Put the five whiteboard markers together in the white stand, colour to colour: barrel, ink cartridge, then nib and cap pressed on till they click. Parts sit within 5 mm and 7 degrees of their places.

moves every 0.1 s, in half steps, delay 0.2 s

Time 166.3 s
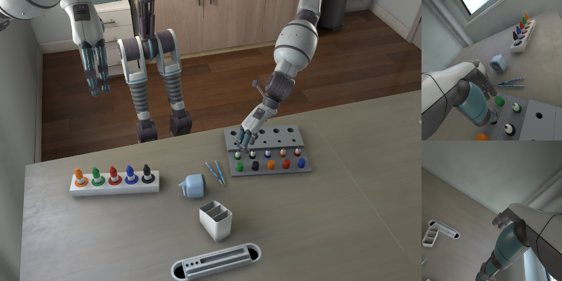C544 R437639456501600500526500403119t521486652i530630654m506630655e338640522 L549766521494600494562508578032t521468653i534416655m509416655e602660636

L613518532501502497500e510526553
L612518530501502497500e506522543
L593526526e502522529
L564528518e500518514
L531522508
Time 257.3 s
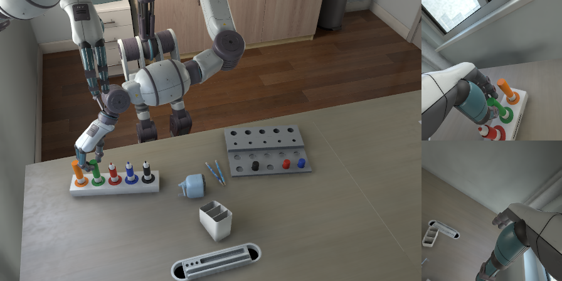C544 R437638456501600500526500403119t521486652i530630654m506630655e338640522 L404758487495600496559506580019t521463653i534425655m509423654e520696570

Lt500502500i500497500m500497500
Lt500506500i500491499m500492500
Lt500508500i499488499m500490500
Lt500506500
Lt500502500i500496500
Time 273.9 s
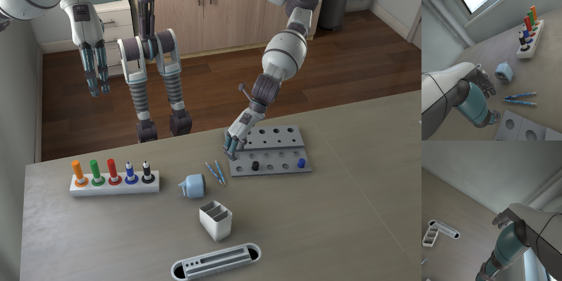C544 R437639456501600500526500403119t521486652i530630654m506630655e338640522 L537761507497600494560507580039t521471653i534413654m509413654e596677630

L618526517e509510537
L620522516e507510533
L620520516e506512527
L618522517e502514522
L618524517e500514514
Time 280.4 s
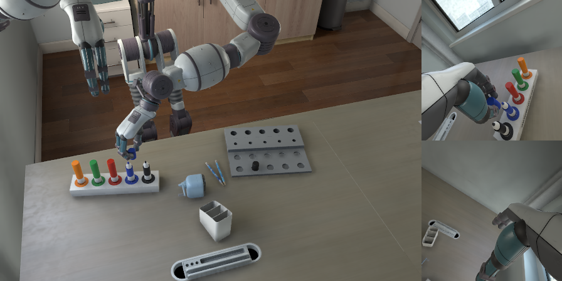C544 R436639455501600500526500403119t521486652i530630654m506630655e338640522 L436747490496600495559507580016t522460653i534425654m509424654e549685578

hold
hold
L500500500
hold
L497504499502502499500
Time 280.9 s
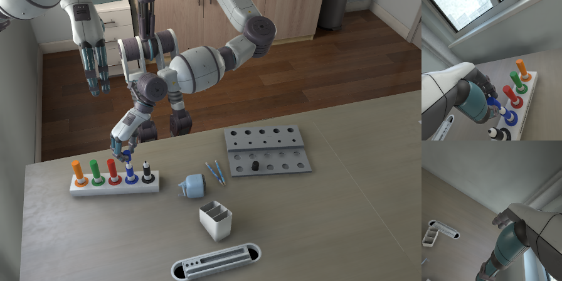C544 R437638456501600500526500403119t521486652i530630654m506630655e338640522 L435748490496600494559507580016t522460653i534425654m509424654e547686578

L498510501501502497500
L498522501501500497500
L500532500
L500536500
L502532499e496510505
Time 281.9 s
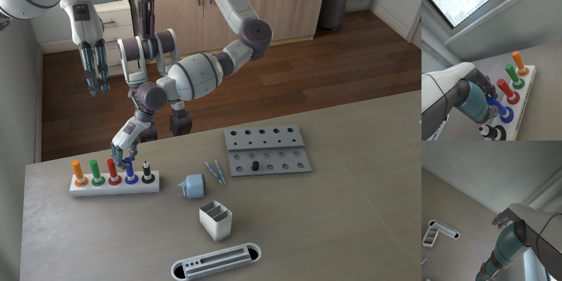C544 R437639456501600500526500403119t521486652i530630654m506630655e338640522 L434758490497600495559506580016t522460653i534425654m509424654e545690579

hold
L500510500
L500518500
L500526500
L500530500
L502532499t502476492i498510497
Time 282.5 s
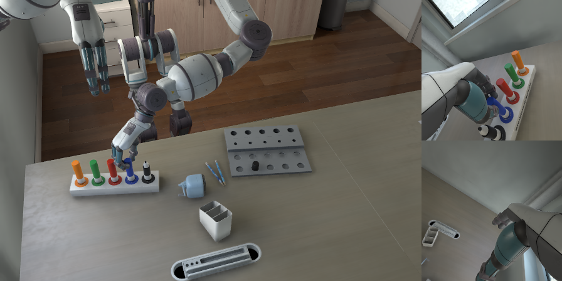C544 R437638456501600500526500403119t521486652i530630654m506630655e338640522 L434759490497600494559506580016t521460653i534425654m509424654e544691579

L503534501
hold
L503530501
L503516501
L502502499
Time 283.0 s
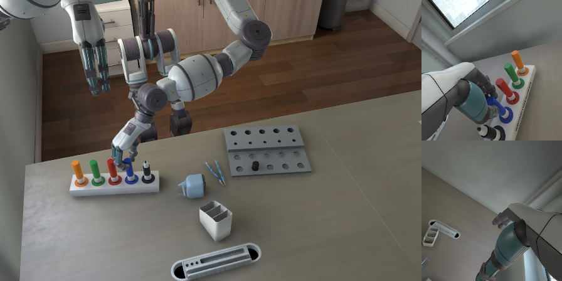C544 R437639456500600500526500403119t521486652i530630654m506630655e338640522 L434759490496600494560507580015t521460653i534425654m509424653e544692579

L502500499
hold
hold
hold
L500502500
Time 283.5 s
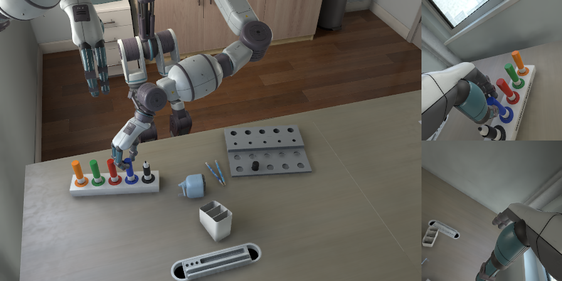C544 R437638456501600500526500403119t521486652i530630654m506630655e338640522 L434758490497600495559506580016t522460653i534425654m509424654e545691579

hold
Lt501488497i499505499m499506498
L500502500t500501500i500501500m500501500
L500500500i500499500m500499500
hold
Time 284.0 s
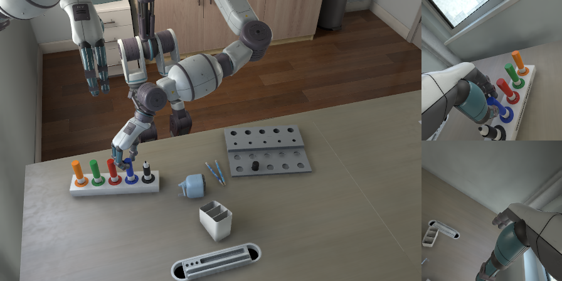C544 R437638456501600500526500403119t521486652i530630654m506630655e338640522 L434758490497600495559506580019t522462653i534424654m509423654e545691579

Lt500499500i500499500m500499500
Lt500500499i500499500m500499500
Lt500504500i500495500m500495500
Lt500510500i500489500m500490500
hold
Lt500505500i500495500m500496500
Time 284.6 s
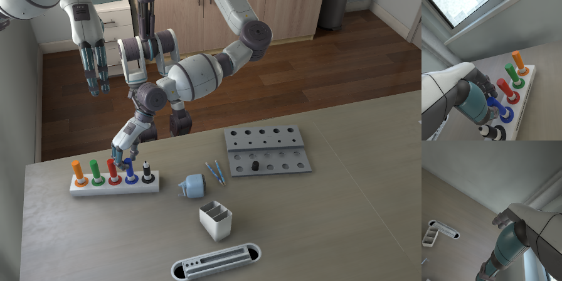C544 R437638456501600500526500403119t521486652i530630654m506630655e338640522 L435758490497600495559506580026t522465653i534420654m509419654e545691579

Lt500501500
L500498500
L501478502e506484494
L506454501e515470493
L524432504e532458498
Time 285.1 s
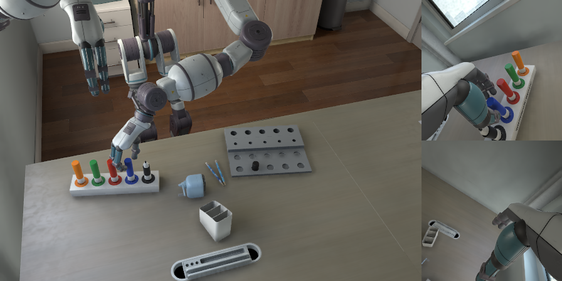C544 R437639456501600500526500403119t521486652i530630654m506630655e338640522 L434757490497600495559506580039t521472653i534412654m509412655e545690579

L549430509
L580454513
L602488518
L612516518e579492556
L612526518e574492559
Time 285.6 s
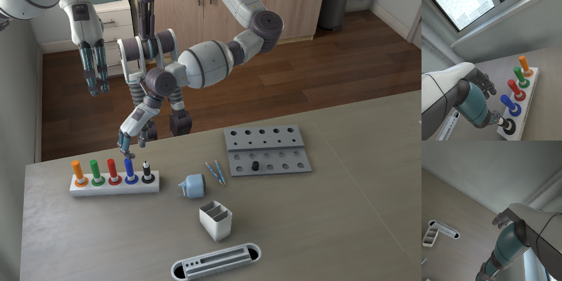C544 R437638456501600500526500403119t521486652i530630654m506630655e338640522 L448744492497600494559506580039t521472653i534412654m509412655e558682583

L611528517e569492560
L609530518e564494563
L607532519501500502500e561494561
L609530518e556492561
L610532520e553492561
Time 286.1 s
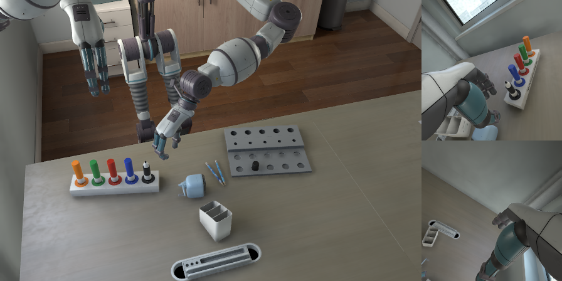C544 R437638456501600500526500403119t521486652i530630654m506630655e338640522 L476751497497600494559507580039t521472653i534412654m509412655e575681599

L610530520e548490560
L609530518e544490557
L609530518e540490555
L609532518e536492556
L609530518e533494555
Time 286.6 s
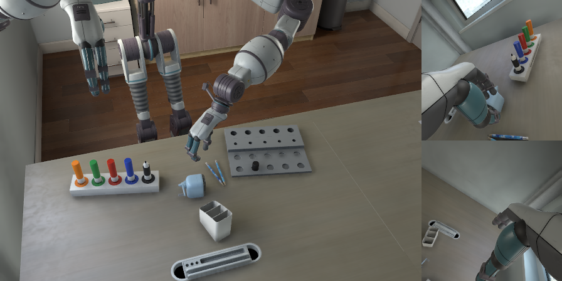C544 R437638456501600500526500403119t521486652i530630654m506630655e338640522 L503758503496600494559507580039t521472653i534412654m509412655e587678614

L609528518e529494553
L608532521e525498550
L609532518e521502548
L608530516e518504546
L602536518e514512541
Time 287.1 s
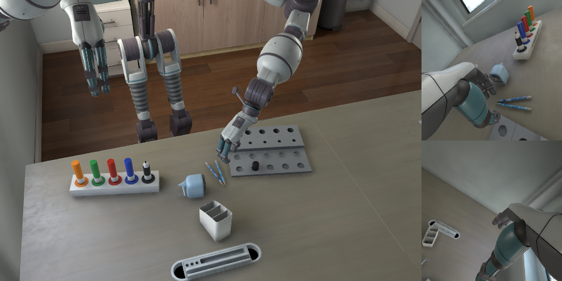C544 R437638456501600500526500403119t521486652i530630654m506630655e338640522 L531766508496600495560507580039t521472653i534412654m509412655e594678627

L593536516e511516536
L569534511e503516524
L542528506e499514513
L516518502500500500500e498508504
Le498504501
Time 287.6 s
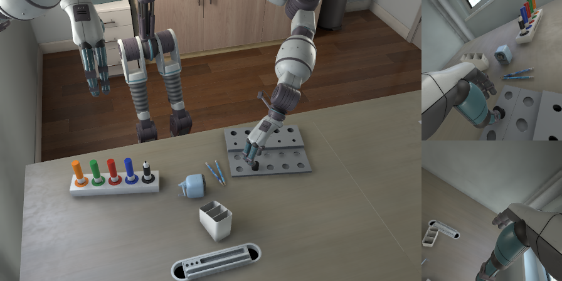C544 R437638456501600500526500403119t521486652i530630654m506630655e338640522 L551774511496600495560507580039t521472653i534412654m509412655e596681635

hold
hold
hold
hold
L501520502t500499500i499502500m500502500
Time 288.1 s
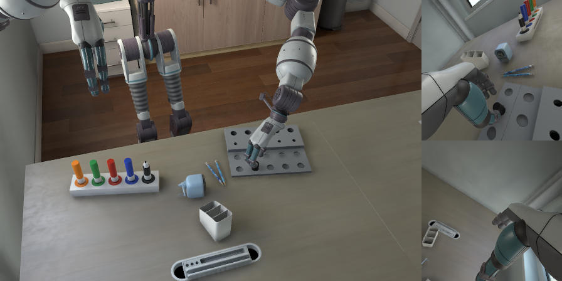C544 R437639456501600500526500403119t521486652i530630654m506630655e338640522 L551775511496600495560507580039t521472653i534412654m509412655e596682635

L501538502t500495500i499505500m500505500
L499546503m500505500
L502530499t500496500i500505500m500505500
L502516499t500497500i500505500m500505500
Lt500497500i500505500m500505500
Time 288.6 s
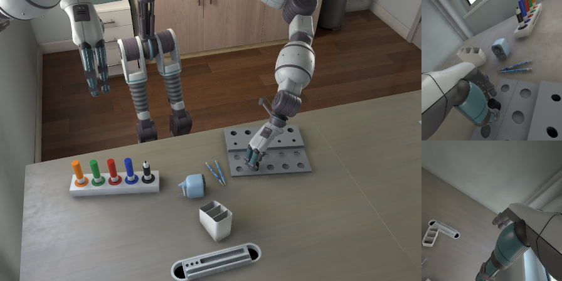C544 R437639456501600500526500403119t521486652i530630654m506630655e338640522 L551782512496600495560507580029t522467653i533418655m509418655e594686634

Lt500497500i500505500m500505500
Lt500496500i500505500m500505500
Lt500496500i500505500m500501500
L501502502t500501500i500505500
Lt500492498i500504499m500505498
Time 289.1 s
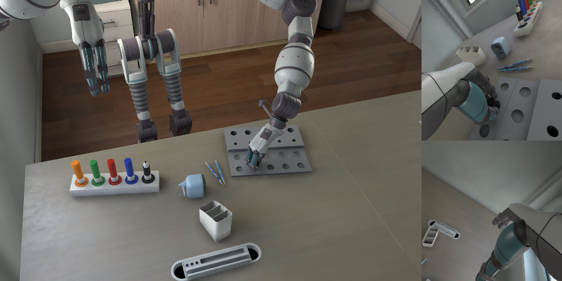C544 R437639456501600500526500403119t521486652i530630654m506630655e338640522 L551783512496600495560507580019t522464653i533425655m509424655e593686634

Lt501483495i499507497m499510496
Lt502476493i498510496m499512495
Lt502477493m499512495
Lt502481495i498509497m500510496
Lt502481494m500511496
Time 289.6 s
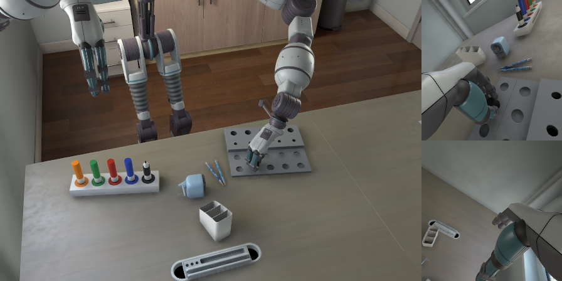C544 R437639456501600500526500403119t521486652i530630654m506630655e338640522 L552783512496600495560507580016t522461653i534426655m509425654e594686634

Lt502478493i498511496m499512495
L500486500m499512495
L500462500e512474504
L491430497e518458503
L474406493e519448500
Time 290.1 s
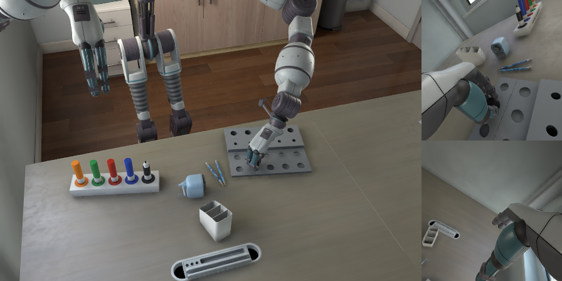C544 R437639455501600500526500403119t521486652i530630654m506630655e338640522 L552780512496600495560507580016t522462653i533426654m509425654e594685635

L444408491t501484495i499508497m500508496e511454488
L416424485e502464473
L394450480t501485496i499507498m500508497e489478457
L385466476t502482494i498508497m499509496e481490448
L382474476t502480494i498509497m499510496e476496444
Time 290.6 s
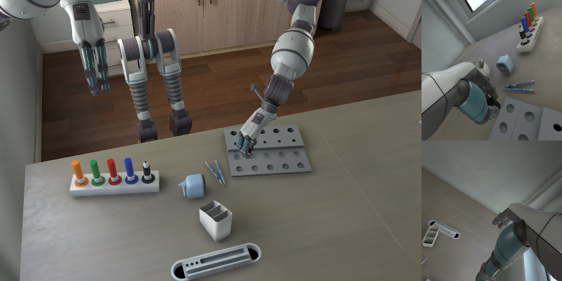C544 R437639456500600500526500403119t521486652i530630654m506630655e338640522 L536761509496600495559507580016t522462653i534426654m509425654e596675630

L380478480t502478492i498511496m499512495e471502440
L382478479t501484495i499508497m500509497e467506438
L381476477t501485496m500508497e463508438
L381478477e457512437
L381478477e453512435
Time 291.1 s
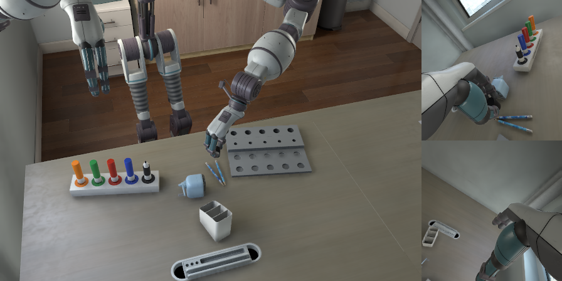C544 R437638456501600500526500403119t521486652i530630654m506630655e338640522 L507755503496600495559506580016t522462653i534426654m509425655e589675615

L382478479i498507498e451512434
L382478479e445514433
L382476479e441512434
L381476477e434510435
L382480479e430512436
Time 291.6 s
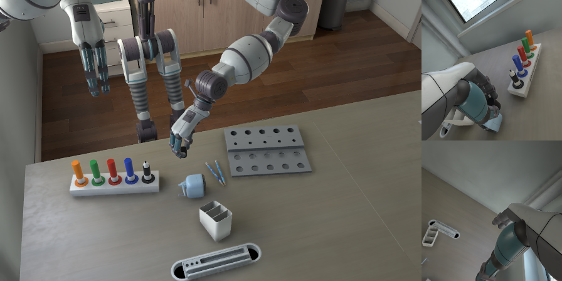C544 R437638456501600500526500403119t521486652i530630654m506630655e338640522 L477749496496600495559506580017t522462653i533426654m509425655e576678598

L386484478e429512438
L404496483e437514450
L430508488
L464510492498500501500t500484495i499509497
L487508499t500485495i499508497
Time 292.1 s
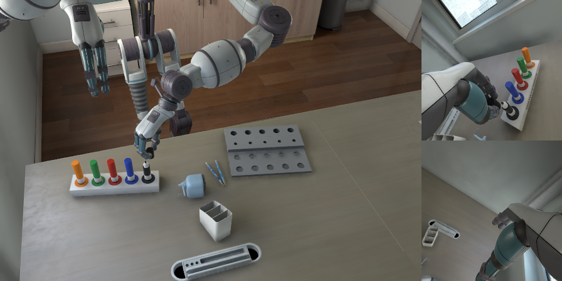C544 R436639455501600500526500403119t521486652i530630654m506630655e338640522 L452747491496600495559506580017t522462653i533426654m509425655e560681584

L498502501
hold
hold
L499504498501500497500
L496510498501500494500
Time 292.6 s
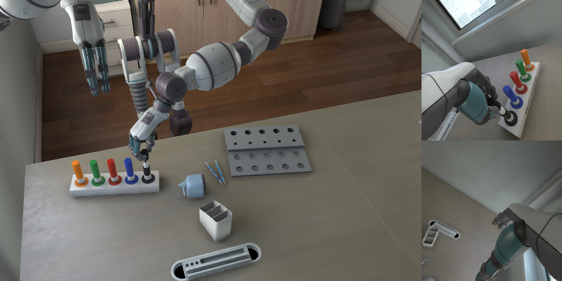C544 R437638456501600500526500403119t521486652i530630654m506630655e338640522 L450748491495600494559507580016t522462653i534426654m509425655e558682584

L496522498501500494500
L497532499
L500536500
L500532500
L501526502
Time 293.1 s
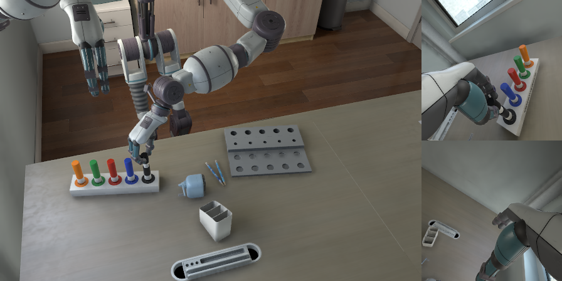C544 R437639456501600500526500403119t521486652i530630654m506630655e338640522 L449754491499600495560505580016t522462653i534426654m509425655e556684583

L501522502
hold
hold
Lt501483496
Lt501485496
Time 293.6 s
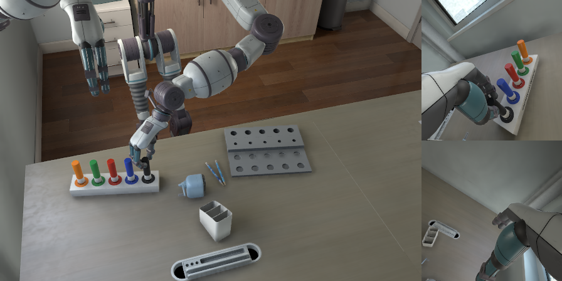C544 R437638456501600500526500403119t521486652i530630654m506630655e338640522 L449758491498600495560505580016t522462653i534426654m509425654e555687584

hold
L500506500
L500514500e498500497
L500522500t501483495
L500528500t501481494i498509497m499509496
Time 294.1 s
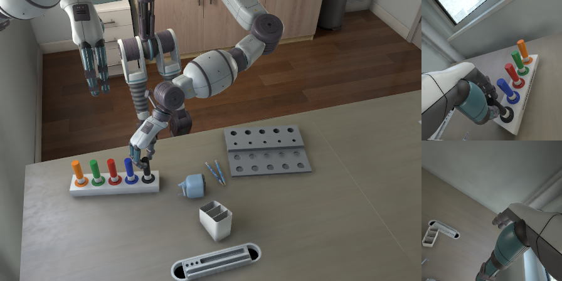C544 R437638456501600500526500403119t521486652i530630654m506630655e338640522 L449758491498600495560505580016t522462653i534426654m509425654e555687583

L500532500t502479493i498510497m499510496
L503532501t502478493m499511496
L503532501m500511496
L503532501
L503524501
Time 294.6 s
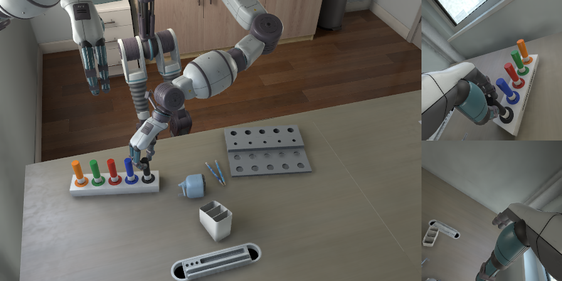C544 R437639456500600500526500403119t521486652i530630654m506630655e338640522 L449759491498600494560506580015t522461652i534426654m508425654e555687583

L503506501
L503498501
hold
hold
L500502500
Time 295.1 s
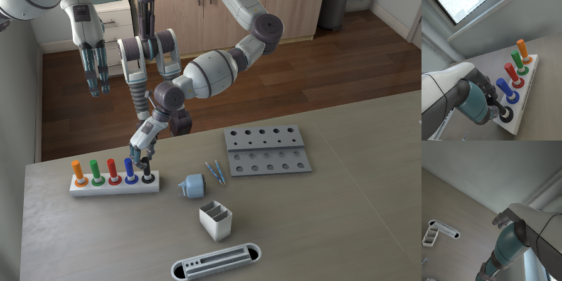C544 R437639455501600500526500403119t521486652i530630654m506630655e338640522 L449758491498600495560505580016t522461652i534426654m509425654e555687583

hold
hold
Lt501486496i499507498m499508497
L500500500t500495499i500502499m500503499
L500500500t500501500i500499500m501500500
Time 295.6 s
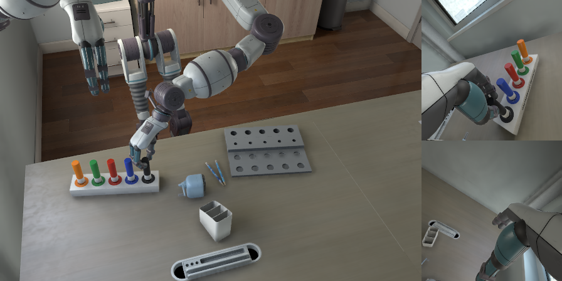C544 R437638456501600500526500403119t521486652i530630654m506630655e338640522 L449758491498600495560505580016t522462652i534426654m509425654e555687583

Lm500499500
hold
Lt500500499i500499500m500499500
Lt500502500i500497500m500497500
Lt500507500i500490500m500491499
Lt499509501i499488500m500489500
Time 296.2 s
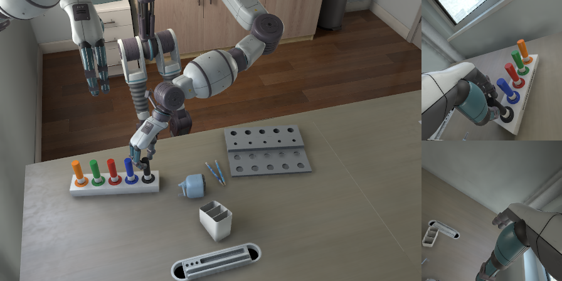C544 R437638456501600500526500403119t521486652i530630654m506630655e338640522 L450758491498600495560505580022t522464652i534423654m509422655e555687583

Lt499506501i500492500m500493500
Lt500502500
L500488500t500501500i500499500m500498500
L500464500t500505500i500495500m500495500
L505432504t500508500i500492500m500492500e516460495
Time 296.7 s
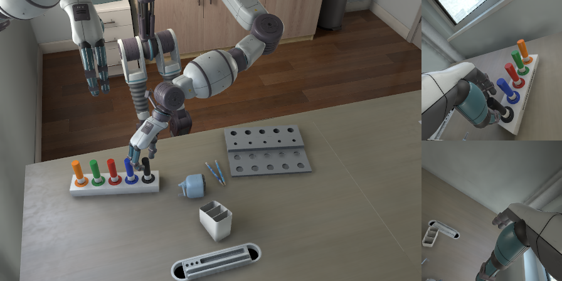C544 R437638456501600500526500403119t521486652i530630654m506630655e338640522 L449758491498600495560505580040t522472653i534412654m509412654e555686583

L510406512t500509500i500491500m500491500e527444497
L521396529e540440507
L533402548e555448522
L548420564e565456539
L558436572
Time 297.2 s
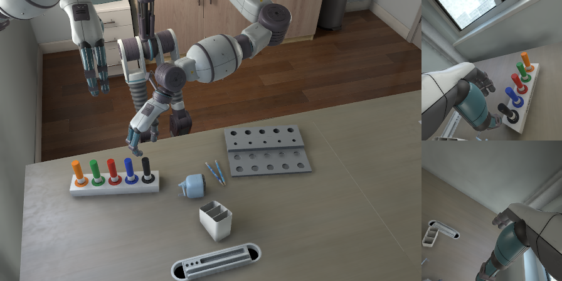C544 R437639456501600500526500403119t521486652i530630654m506630655e338640522 L453736496499600495559505580060t521482653i534402654m509402655e564675585

L554458570
L542478554
L523490533
hold
L501500502
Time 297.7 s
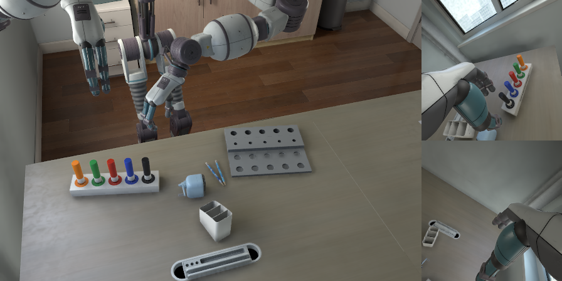C544 R437638456501600500526500403119t521486652i530630654m506630655e338640522 L464726511498600494559506580060t521482653i534402654m509401655e577670596

hold
hold
hold
hold
hold
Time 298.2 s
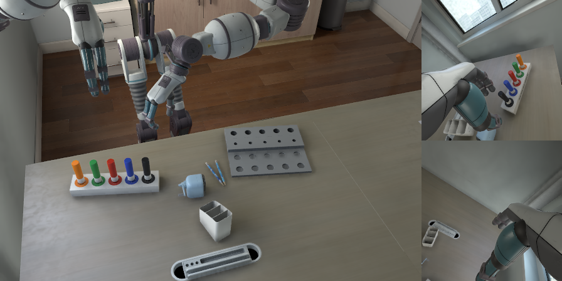C544 R437638456501600500526500403119t521486652i530630654m506630655e338640522 L464726511498600495559505580060t521482653i534402654m509401655e577669596

hold
hold
hold
hold
hold
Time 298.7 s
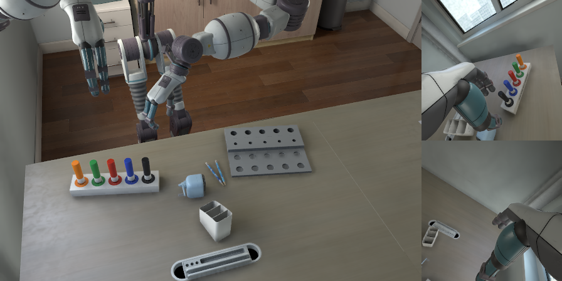C544 R437639456501600500526500403119t521486652i530630654m506630655e338640522 L464726511498600495559505580060t521482653i534402654m509401655e577669596

hold
hold
hold
hold
hold
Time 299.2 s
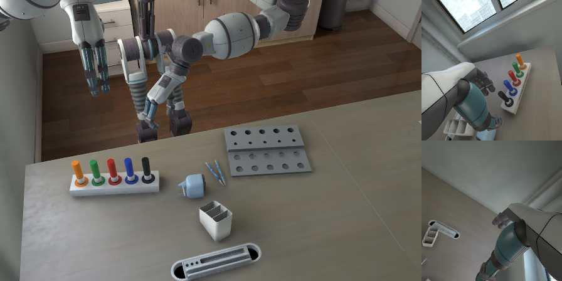C544 R437638456501600500526500403119t521486652i530630654m506630655e338640522 L464726511498600495559505580060t521482653i534402654m509401655e577669596

done
